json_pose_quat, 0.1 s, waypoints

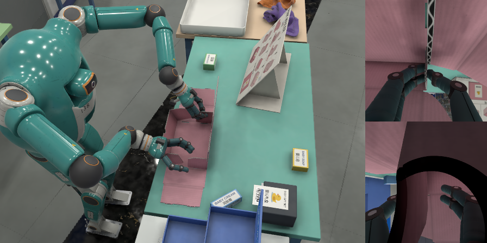R 555 -132 71, 93 -1 -37, 1 100 1, 71, tips 0 -51 146, 12 38 147, -12 36 147. L 577 103 59, 56 -1 -83, 0 100 -1, 0, tips 0 8 145, 12 -7 146, -12 -6 146. Base. Camera 750 -878 1139, -17 64 -75, 98 19 -6
{"right": {"position": [0.555, -0.132, 0.071], "rotation": [0.559, 0.006, 0.829, 0.000], "gripper": 0.071, "thumb": [0.000, -0.051, 0.146], "index": [0.012, 0.038, 0.147], "middle": [-0.012, 0.036, 0.147]}, "left": {"position": [0.577, 0.103, 0.059], "rotation": [0.291, 0.000, 0.957, -0.003], "gripper": 0.000, "thumb": [0.000, 0.008, 0.145], "index": [0.012, -0.007, 0.146], "middle": [-0.012, -0.006, 0.146]}, "base": [0.000, 0.000, 0.000]}

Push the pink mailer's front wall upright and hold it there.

{"right": {"position": [0.561, -0.131, 0.064], "rotation": [0.556, 0.006, 0.831, 0.001], "gripper": 0.038, "thumb": [0.000, -0.034, 0.146], "index": [0.012, 0.019, 0.147], "middle": [-0.012, 0.019, 0.147]}, "left": {"position": [0.576, 0.103, 0.052], "rotation": [0.284, 0.001, 0.959, -0.001], "thumb": [0.000, -0.014, 0.132], "index": [0.012, 0.012, 0.136], "middle": [-0.012, 0.007, 0.140]}}
